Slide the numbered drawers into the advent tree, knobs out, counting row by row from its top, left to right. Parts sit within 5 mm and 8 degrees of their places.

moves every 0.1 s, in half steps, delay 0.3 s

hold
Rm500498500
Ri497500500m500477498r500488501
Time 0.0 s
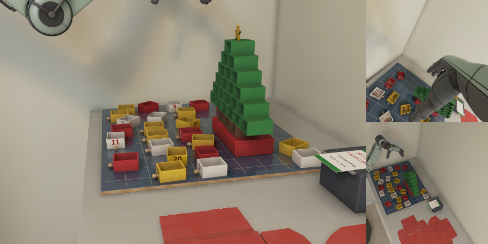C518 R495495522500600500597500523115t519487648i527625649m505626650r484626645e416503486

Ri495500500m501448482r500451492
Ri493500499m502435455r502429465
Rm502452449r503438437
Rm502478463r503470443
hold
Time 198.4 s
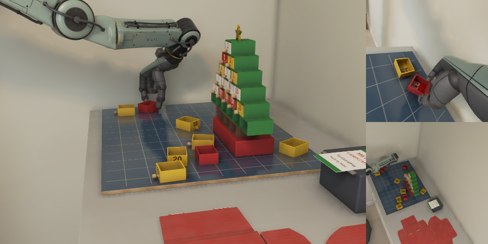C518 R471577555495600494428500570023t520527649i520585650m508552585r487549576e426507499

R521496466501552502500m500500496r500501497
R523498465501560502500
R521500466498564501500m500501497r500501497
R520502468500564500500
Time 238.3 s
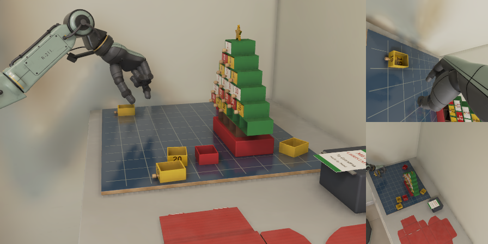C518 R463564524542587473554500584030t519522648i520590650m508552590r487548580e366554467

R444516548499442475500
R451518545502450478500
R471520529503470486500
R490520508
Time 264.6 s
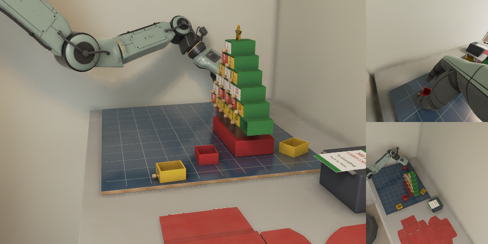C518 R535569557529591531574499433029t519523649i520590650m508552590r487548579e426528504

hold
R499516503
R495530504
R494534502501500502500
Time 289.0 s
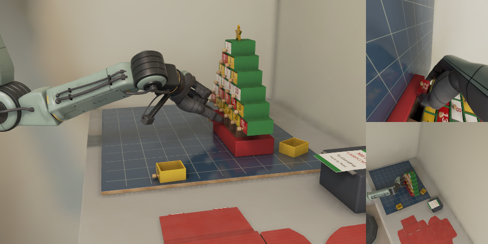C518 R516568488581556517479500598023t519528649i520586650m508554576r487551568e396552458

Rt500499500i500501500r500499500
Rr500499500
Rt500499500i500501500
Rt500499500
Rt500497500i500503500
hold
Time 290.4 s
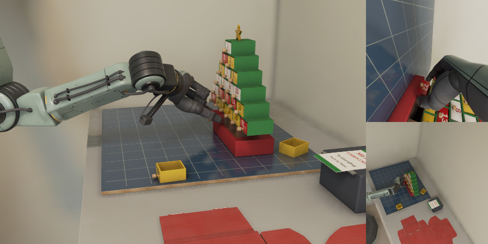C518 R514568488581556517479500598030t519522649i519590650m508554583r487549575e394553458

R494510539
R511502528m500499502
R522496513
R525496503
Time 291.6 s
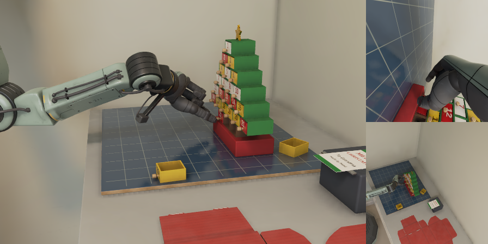C518 R513570497581557516481500598030t520522649i519590650m508552590r487549580e392553460

R461494440500498500500
R464496420
R468494407501498502500
R468494403499498503500
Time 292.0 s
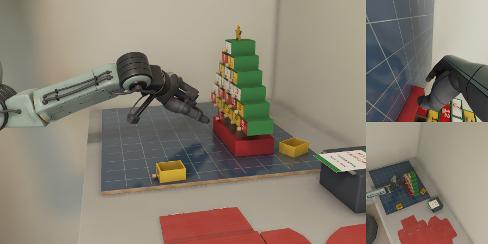C518 R507570493581557516481500598029t520522649i519590650m508552590r487549580e386554460

R468492403498498501500
R469492405498498501500
R470492402499498503500
R472494401501498502500
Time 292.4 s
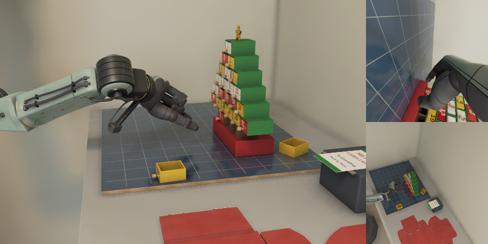C518 R499569474580557518479500598029t520523649i519590650m508552590r487549580e383555457

R472496401500498500500
R471496400498498501500
R471498404499498503500
R475504415499498503500
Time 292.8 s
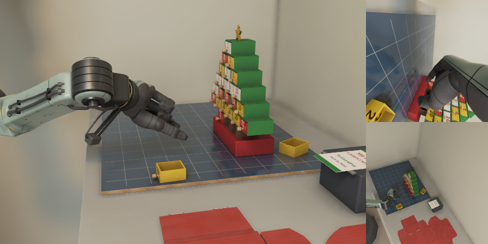C518 R492567453580557520477499597029t520523649i519590650m508552590r487549580e385554453

R482510432
R489514461
R497514486
hold
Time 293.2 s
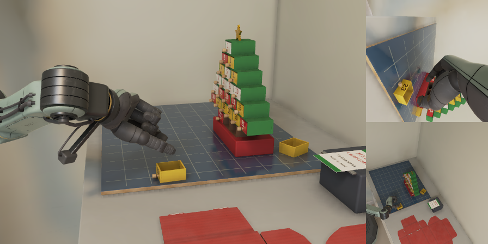C518 R486566434579557521475499597029t520523649i519589650m508552590r487549580e389553445

hold
hold
R500516500
R501532502497502499500
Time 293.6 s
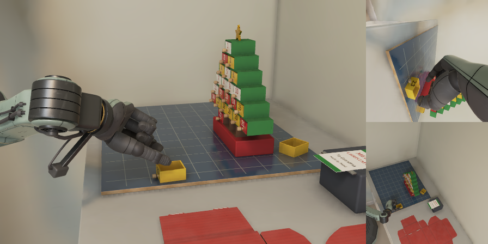C518 R484569427579557521474499597029t520523649i519589650m508552590r487549580e389553443

R501534502
R498530501500500500500
R497522499
R499514498
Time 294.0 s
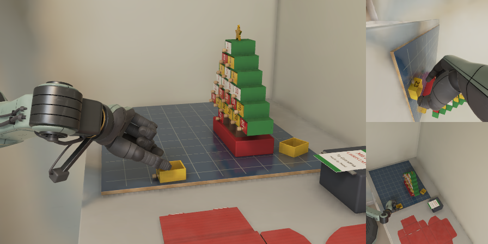C518 R484572427579558521475500597029t520523649i519589650m508552590r487549580e388553444

hold
hold
hold
R500502500t500504500i500496500
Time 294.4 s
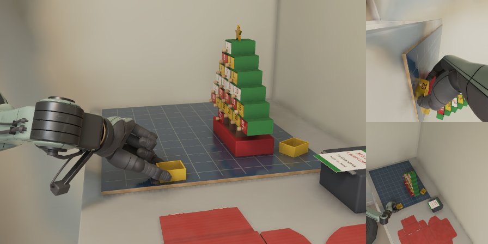C518 R484578427579557520475500597029t520523649i519589650m508552590r487549580e388553445

R500504500t500506500i501495500
Ri501495500
Rt500501500i500499500
Rt500504499i500496499m500500499r500500499
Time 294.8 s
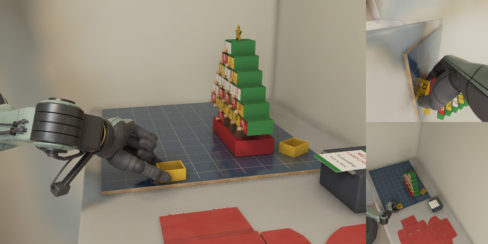C518 R484578427579557520475500597028t520523649i519589650m508552590r487549580e388553445

Rt500508498i500492498m500500496r500500497
Rt501511498i501490498r500500496
R500494500m500500496
R500476500i501490498m500500496r500500497
R501460504m500500496r500500497
R508458520501500497500m500500496r500500497
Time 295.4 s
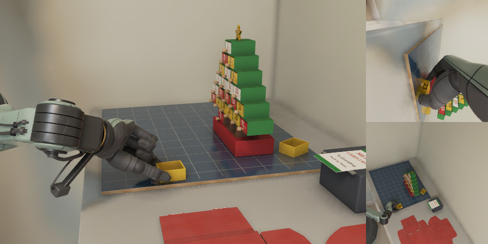C518 R484578427579558520475500597023t520527649i520585650m508552586r487549576e388553445

R516466541502498495500m500500496r500501497
R527480569503498490500m500500496r500501497
R535494589504498488500
R538502595503496486500m500501497r500501497
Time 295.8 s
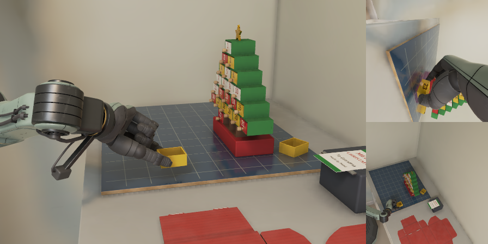C518 R485570430580557520475500597022t520527649i520585649m508552581r487549573e388553445

R538506597504496483500
R540508596505496485500
R541508593505496485500m500501499r500501498
R544506584504496488500
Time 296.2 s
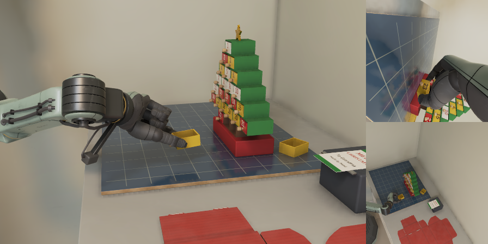C518 R492569447583550523473501596023t520527649i520585649m508553578r487550570e385554451

R542506567503498490500
R535504540502498493500
R524502516
R512500504
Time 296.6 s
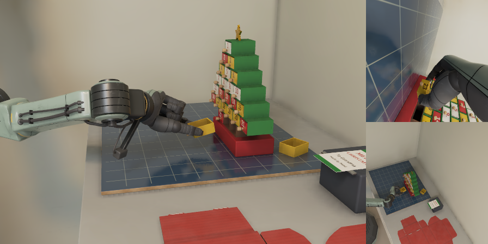C518 R502570467587541526471501596023t520527649i520585649m508554576r487551567e384555455

R504500500502500499500
R500500500
hold
hold
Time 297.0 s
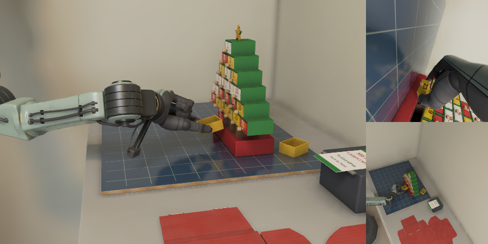C518 R507570473588538527470501595023t520527649i520585649m508554576r487551567e387554455

hold
R511496500
R520494503
R516496502
R509500501
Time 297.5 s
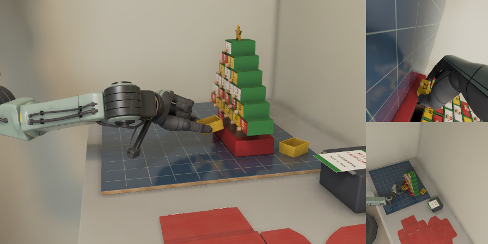C518 R507570473588538527470500596023t520527649i520585649m508554576r487551567e387554455

R506506498498498501500
R504508494499500503500
R507504497500502504500
R512496504498502507500
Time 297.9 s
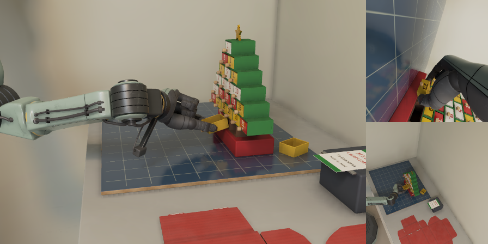C518 R511570473588538527470500595023t520527649i520585649m508554576r487551567e390554455

R519488510495508515500
R525482514494512522500
R529482514494514522500
R529488512497512519500
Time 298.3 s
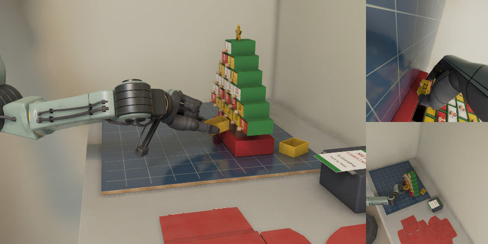C518 R512570473587541527471500596023t520527649i520585649m508554576r487551567e392553454

R516494509497508510500
R505498502499502503500
hold
hold
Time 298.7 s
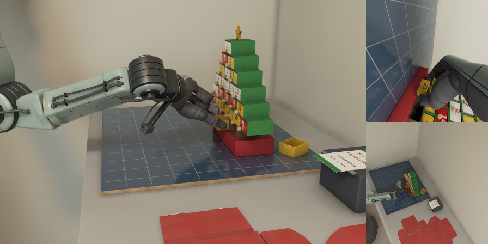C518 R518568476582555517480500598023t520527649i520585649m508554576r487551567e399552455

Rt500505499i500495499
Rt500501500i500499500
Rt500499500i500501500
Rt500499500
Rt500499500i500501500
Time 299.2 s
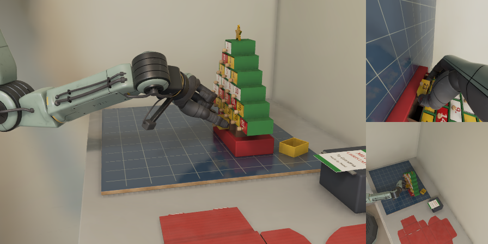C518 R519568476581557516481501598023t520527649i520585650m508554576r487551567e399551455

Rt500499500i500501500
Rt500498500i500502500
hold
Rt500498500m500499503r500499502
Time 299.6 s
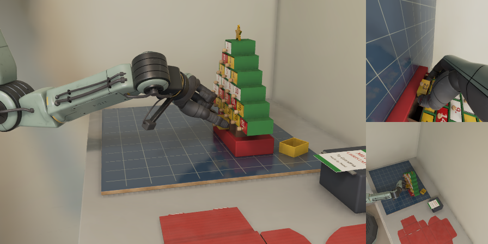C518 R519568476581556516481501598026t520525649i519587650m508554576r487551567e399551455

Rm500498508r500499506
R488500498m500498509r500498509
R470500495m500499509r500498508
R460506501501500502500i500501500m499500506r500499506
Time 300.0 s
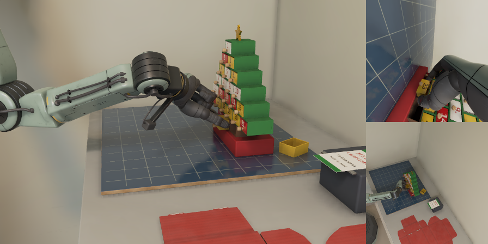C518 R519568476581556516481501598029t519523649i519589650m508554577r487551568e399551455

R459514516r500499504
R469518530m500501502
R485514538
R502506533
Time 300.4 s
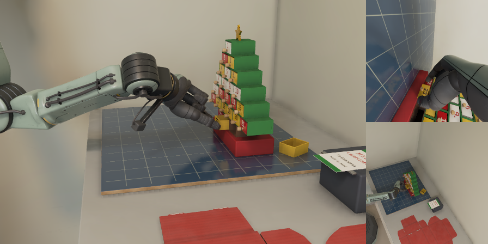C518 R513568476581557516481500598028t519523649i519589650m508552587r487548577e395553455

R518500519
R524496508
R523498504
R519498503
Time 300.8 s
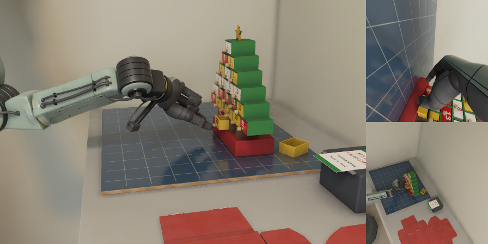C518 R510571483581557515481500598029t520523649i520590650m508553589r487548579e389554458

R512498504
R507500502
hold
hold
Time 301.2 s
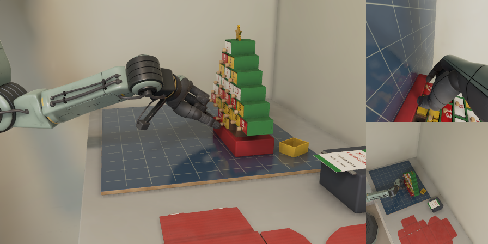C518 R515571484581557516481500598030t520522649i520590650m508553589r487548579e394553457

hold
R474498495t500497499i500504500
R446494489t500495499
R431478482t500496500i500504500
R434456479
